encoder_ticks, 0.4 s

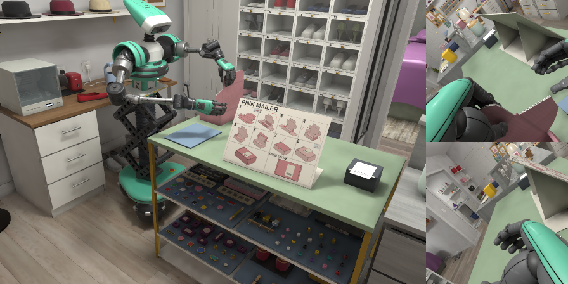R joints 45 57 -44 89 118 -14 30, 647 -209 1023, 33 93 -18, 94 -33 -1, 60, tips 15 9 124, 21 84 125, 4 85 125, -13 85 121, -28 87 109. L joints 96 10 -74 73 55 -74 44, 617 -81 1093, 10 -3 -99, -94 32 -11, 4, tips 15 -35 124, 21 -53 126, 4 -56 125, -12 -56 122, -27 -59 110. Torso joints 262. Base. Camera 1365 -1676 1594, -41 80 -44, 88 47 3
2565,2696,1542,3065,3392,1890,2390,60,15,9,124,21,84,125,4,85,125,-13,85,121,-28,87,109,3141,2156,1209,2882,2676,1204,2552,4,15,-35,124,21,-53,126,4,-56,125,-12,-56,122,-27,-59,110,262,0,0,2048

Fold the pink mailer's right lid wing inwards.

2695,2748,1335,3139,3314,2012,2549,60,15,10,124,21,84,125,3,85,126,-13,85,121,-28,86,110,3137,2158,1207,2886,2672,1206,2556,0,17,-55,117,20,-41,121,4,-50,122,-12,-48,122,-27,-50,110,262,0,0,2048
